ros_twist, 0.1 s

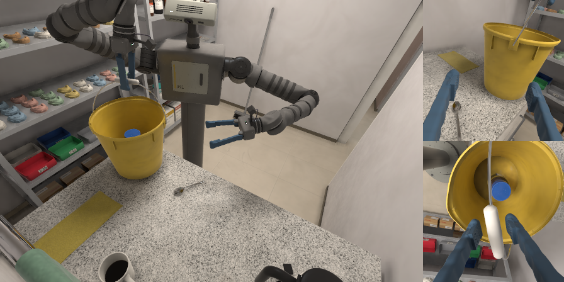R 399 -176 376, 7 -10 -99, 100 -2 7, 39. L 452 142 224, 23 -96 -17, -97 -24 0, 108. Camera 1083 171 746, -75 -3 -66, -10 99 6

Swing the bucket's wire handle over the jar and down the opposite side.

right_twist: {linear: {x: -0.104, y: 0.007, z: -0.090}, angular: {x: -0.32, y: -0.27, z: -0.06}}
right_gripper: {position: 0.057}
left_twist: {linear: {x: 0.000, y: 0.000, z: 0.000}, angular: {x: 0.00, y: 0.00, z: 0.00}}
left_gripper: {position: 0.108}
